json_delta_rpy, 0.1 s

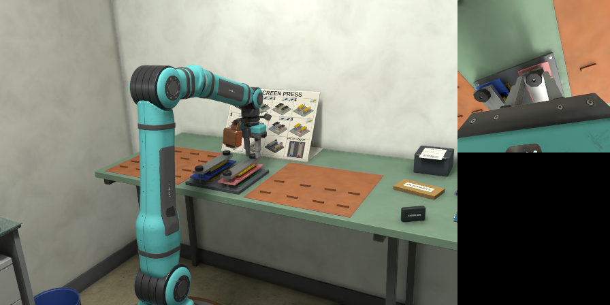R 637 -188 77, 0 0 -100, -46 -89 0, 39. Base. Camera -1101 -532 683, 92 23 -32, 22 -97 -7

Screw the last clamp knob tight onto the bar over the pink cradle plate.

{"arm": {"position": {"x": 0.2, "y": -0.4, "z": 0.2}, "rotation": {"roll": 0.1, "pitch": 0.0, "yaw": 0.2}, "grip": 0.23}}
